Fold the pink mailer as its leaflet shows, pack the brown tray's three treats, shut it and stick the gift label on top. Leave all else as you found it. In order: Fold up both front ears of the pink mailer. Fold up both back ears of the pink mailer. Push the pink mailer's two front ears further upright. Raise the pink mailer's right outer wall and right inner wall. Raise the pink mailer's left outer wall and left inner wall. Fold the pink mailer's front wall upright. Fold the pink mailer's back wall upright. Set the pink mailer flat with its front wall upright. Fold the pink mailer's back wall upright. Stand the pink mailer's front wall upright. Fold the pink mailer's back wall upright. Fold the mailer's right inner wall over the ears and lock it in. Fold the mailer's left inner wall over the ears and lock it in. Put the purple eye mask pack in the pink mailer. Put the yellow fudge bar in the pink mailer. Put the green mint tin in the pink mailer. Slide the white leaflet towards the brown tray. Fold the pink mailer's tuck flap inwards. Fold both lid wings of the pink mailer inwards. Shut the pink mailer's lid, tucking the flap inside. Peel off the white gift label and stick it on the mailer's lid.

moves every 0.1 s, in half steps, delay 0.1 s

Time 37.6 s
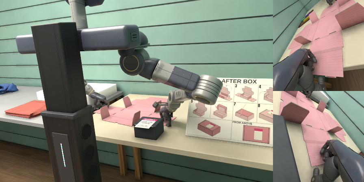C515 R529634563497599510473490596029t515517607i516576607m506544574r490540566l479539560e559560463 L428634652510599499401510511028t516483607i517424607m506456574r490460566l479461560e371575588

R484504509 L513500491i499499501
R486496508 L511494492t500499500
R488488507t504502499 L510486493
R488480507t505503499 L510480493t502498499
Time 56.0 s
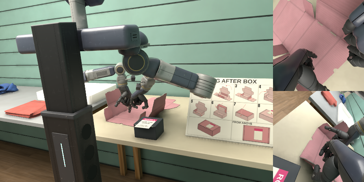C515 R496608563513599507418507557017t517525607i517569608m506543574r490540566l478539560e563563489 L470613588459583461440444443072t515512623i515394624m506456574r490460566l479461560e397566601

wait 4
Lt500503499i501496498m500499504r500500501
Lt499511495i502487494m499488524r499498515l501502505
Lt498517490i504483490m498454540r497477540l499494528
Lt501520486i505482487m498423530r496436545l494460545
Lt500514488m499426508r496413521l488422525
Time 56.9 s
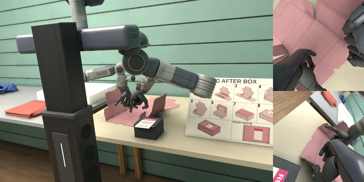C515 R496608563513599507418507557017t517525607i517569608m506543574r490540566l478539560e563563489 L470613588459583461440444443094t514522618i517383618m505444600r489457584l479463569e397566601

Lt501507493i502492493r500432498l491422495
Lt500502497l495456482
Li500498498r502491494l501486489
Ll501496496
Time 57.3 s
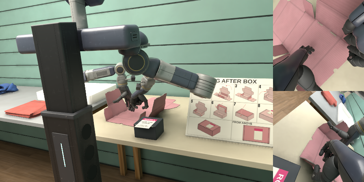C515 R496608563513599507418507557017t517525607i517569608m506543574r490540566l478539560e563563489 L470613588459583461440444443096t515536607i521371608m504371608r487372606l469381590e397566601

Rt500498504i499504506 Lm500499500l501497496
Rt501488513i498515514 Ll500497496
Rt500476517i498528516
Rt499469512i500530509 Ll500499499
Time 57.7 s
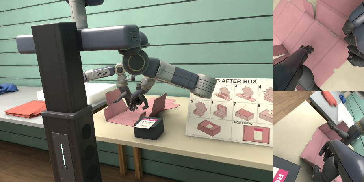C515 R496608563513599507418507557023t517521612i516575615m506543574r490540566l478539560e563563489 L470613588459583461440444443096t515536606i521370607m504369608r488369604l470376585e397566601

Rt499476504
Rt499488499
Rt499495498i500502499
hold
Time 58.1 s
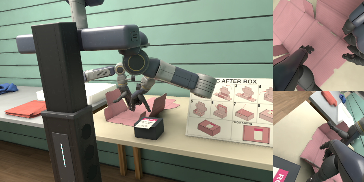C515 R496608563513599507418507557069t516490624i516605624m506543574r490540566l478539560e563563489 L470613588459583461440444443096t515536606i521370607m504369608r488369604l469375583e397566601

hold
hold
hold
hold
R497518500t500504502i500496502 L499518498
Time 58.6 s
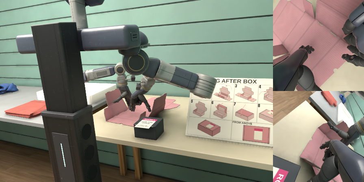C515 R496608563513599507418507557072t515488622i515605623m506543574r490540566l478539560e563563489 L470613588459583461440444443096t515536606i521370607m504369608r488369604l469375584e397566601

R497538500t500517502i500483502 L498536497
R497546500t500518502i500482502 L495542496
R497542500t500512500 L494538495
R496524498t500509499i500490499 L491532492
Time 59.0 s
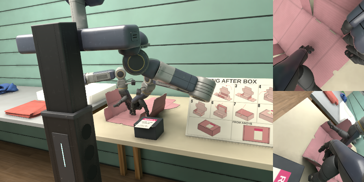C515 R495616563513599507418507557047t515504625i515589626m506543574r490540566l478539560e561566488 L469620588459583461440444443096t515536606i521370607m504369608r488369604l469375584e396569599

Rt500511500i500489500 L490526490
Rt500513500i500488500 L489522488
Rt500512500i500488500 Lm501499502
Rt500509500i500490500
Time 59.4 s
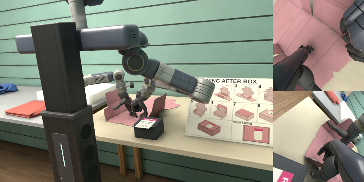C515 R495618563513599507418507557026t515518625i515574626m506543574r490540566l478539560e560567488 L469623588463586465438449440096t515536606i521369606m503370606r488369604l469375584e393571597

Rt500508500i500495500 Lm501499503
R500500500t500502500i500496500 Li501501501
Rt500503500
Rt500505499i500493499m500500499 Lm501498504
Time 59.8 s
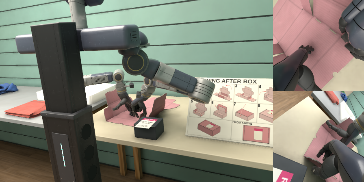C515 R495618563513599507418507557017t515524625i516568626m506543574r490540566l478539560e560567487 L469623588463586465438449440096t515536606i521370607m504371607r488369604l469375584e393571597

Rt500503500i500497500m500500501
Rt500505500i500495500m500500501 Li500501500m501497503
Ri500496500m500500501
Rt500504500i500495500 Li499499499m502497502
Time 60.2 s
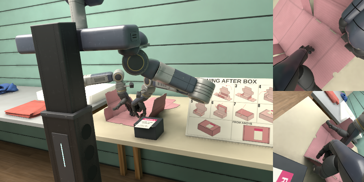C515 R495618563513599507418507557010t515529624i516563625m506543575r490540566l478539560e560567487 L469622588463586465438450440096t515536606i522371607m504371608r488369604l469375584e393571597

Rt499505500i500495500
Ri500496500 Li500499500m502496502
Rt500505500i501495500
Rt500505500i500495500
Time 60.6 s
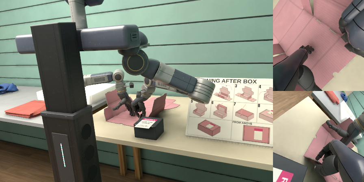C515 R495618563513599507418507557001t515534625i516557626m506543575r490540566l478539560e560567488 L469622588464587466438450440096t515536606i521370607m504370609r488369604l469375584e393571597

Rt500505500i500495500
Rt500505500i500495500 Lm502496501
R501498502497500500500t500502499i500497499
R504492509486500505500t501511496i502489495m500500498r500500499l501500499 Lm502495501
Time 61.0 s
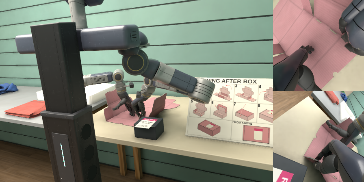C515 R495618563513599507418507557000t515538625i516554626m506543575r490540566l478539560e560567488 L469622588464587466438450440096t515536606i521370607m504370609r488369604l469375584e393571597

R509488518473500510500t503521491i504481491m500500497r500500497l501500497
R509484523467500512500t503527488i504478488m500500497
R509484523467500512500m500500497r500500497 Lm501495500
R511486522468498514500t503526489i505475488m500500497r500500497l501500498
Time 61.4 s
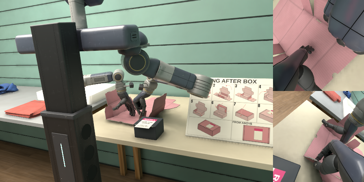C515 R497616566506599487418512556000t515539624i517552625m506543572r490540563l479539557e561565497 L469622588464587466438450440096t515536606i521370607m504370609r488369604l469375584e393571597

R511486522468498511500m500500497l501500498
R512488526467498509500i504473487m500500497r500500497l500500498e491478566 Lm501495500
R512490533468496506500m500500497r500500497l500500498
R515494541473494500500 Lm500497501
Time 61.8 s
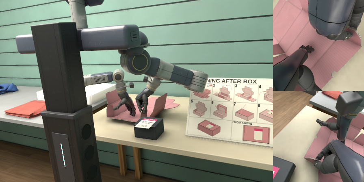C515 R500614572498592461415520549000t515540624i517553626m506544567r491540559l479539554e559561513 L469622588464587466438450440096t515536606i521370607m505367607r488369604l469375584e393571597

R516494548478494494500i505473486m500500497r499501498l500501498
R518502549485494489500 Lm499500502
R522514546489494488500 Lm499502504
R522522541496496491500i505475487m500501498r500501499l500501499 Lm499505506
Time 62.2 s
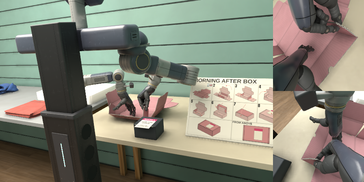C515 R503614581505586449414530542000t515539624i517551625m506544565r490540558l479540552e553557528 L469622588464587466437450440096t515536606i521370607m505362604r488369604l469375584e393571597

R523532535500498493500 L492514496m499507507
R526538528499498496500e482502523 L501496504m499509507
R523540521i504479490m500501499r500501499l500501499e486504518 L509478518490500510500m499511508e523478518
R516532508e492508506 L517480547502498499500m498510506e511478515
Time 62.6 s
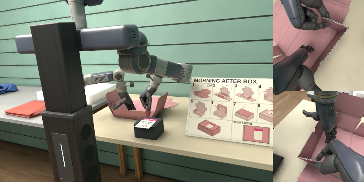C515 R506618588507585448414532541000t514537625i517548624m506545563r490541557l478541552e550556533 L469621589462585464438448441096t515536606i521370607m504368609r488369604l469375584e394571598

R508522494e498508497 L521494569514494485500m500501500e492488506
Rt506529488i504481491r500502499e501506494 L517514564515494484500m500498497
L511526549513496488500
L506536525m500498498
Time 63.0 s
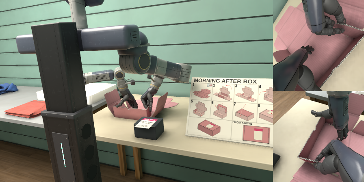C515 R507619589507585448414532541000t513537625i517548625m506545562r490543556l478542551e548556535 L474622602471591470436458435096t515536606i521370607m504371610r488369604l469375584e393568599

R503520488t505522492i503485493 L502538506503500498500m500499499
Rt502508498i501495498 L500528500
Rt500499500i500501500r500499500 L500528500
R507522492t500498500i499502500
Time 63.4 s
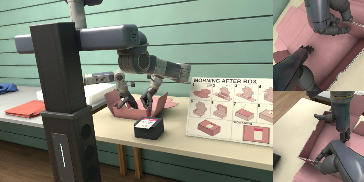C515 R507619588507586449415532541000t513536625i517549625m506545562r490543555l478542551e548556535 L474625604472592472436460435096t516537605i521370607m503369608r488369604l469375584e393570598

Rt500497500i499503500
Rt501497500i500504500 Lm501500500
Rt501492499i498515500m500499505r500499502l500498503 Lm502500501
Rt502494499i499513500m500499504r500498506l500499503 Lt498498502
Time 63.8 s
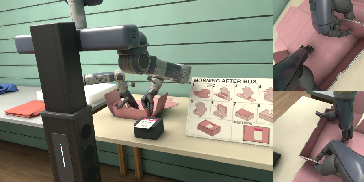C515 R508621587508585448415533541004t513531625i517554625m506545564r490542556l478542551e548557534 L474625604472592471436460435096t516537605i521370607m503370608r488369604l469375584e393570598

Rm500500505r500499505l501498505
Rt501499500i499503501m500497505r500499503l501499502
R501496502m500498505r499501504l500500502
R501470502m500499504l501499503
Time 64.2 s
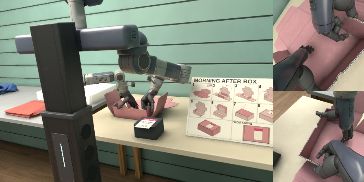C515 R508621587508585448415533541012t515527624i515565626m506542570r490541562l478540555e548557534 L474625604472592471436460435096t516537606i521370607m504370608r488369604l469375584e393570598

R501442502t500501500m500500502r500501503
R501428502t500502500m500501502r500500502l501499503e516462501 Lt497498502
R505432506502500499500t500498500i500504500 Lm502499501
R526460528513502501500i500505500r500499501l500500501 Lt497497502
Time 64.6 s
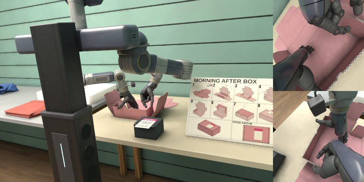C515 R508609587508585449415533541011t515528624i515565626m507543573r490541565l479539559e551552534 L474625604472592471436460434096t516537606i521370607m504370608r488369604l469375584e393570598

R550490550526504501500t500497500m500501501 Lt497497501
R561506559533504501500 Lm502499500
R561510562533504501500e508502487
R561510562533504501500e506502491
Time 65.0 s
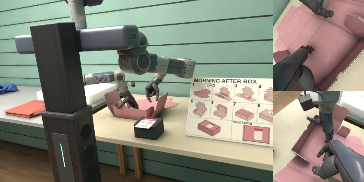C515 R518606598507594466416524548017t515525624i515569626m507544574r490541566l479539559e553550532 L474625604472592472436460434096t515537605i521370607m504370609r488369604l469375584e393570598

R559508561534504500500e506508488
R559510561534504500500e503512490 Lt499496503
R554510557530504500500 Lm502499500
R534506537520502500500
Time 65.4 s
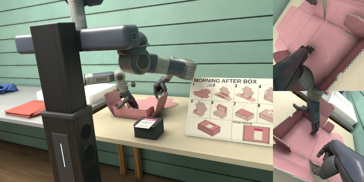C515 R531608612506599490417510555017t515525624i515569626m507544574r490540566l479539559e554552530 L474625604472592472436460434096t514537605i521370607m504370608r488369604l469375584e393570599

Lt499496504
Lm502498500
Lt499496503
hold
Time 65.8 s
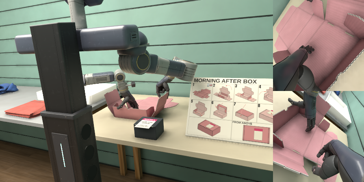C515 R533608615506600496418507556017t515525624i515569626m507544574r490540566l479539559e553553530 L474625604472592472436460434096t515537606i521370607m504370608r488369604l469375584e393570598

Lt498496503
R501504504
Lt498495503
hold
hold
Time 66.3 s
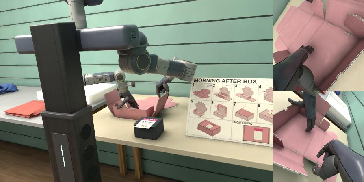C515 R533609616506600496418507556017t515525624i515569626m507544574r490540566l479539559e553553530 L474625604472592472436460434096t515537605i521370607m504370608r488369604l469375584e393570598

hold
R506502525500492500500
R508502544500484500500 Lm501498499
R502502533500486500500
R499502513 Lt500494504
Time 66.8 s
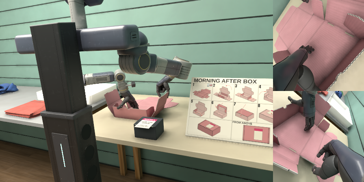C515 R534609621506600497414507550017t515525624i515569626m507544574r490540566l479539559e549551536 L474625604472592472436460434096t514537605i521370607m504369608r488369604l469375584e393570598

hold
hold
R500522503
R496540505 Lt499494505m501499500
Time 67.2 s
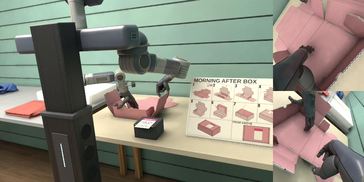C515 R534609621506600497413507549017t515525624i515569626m507544574r490540566l479539559e547551538 L474625604472592471436460434096t515537605i521370607m504369608r488369604l469375584e393570599

R496546505
R498542504 Lt499493505m501499501
R498528504
hold
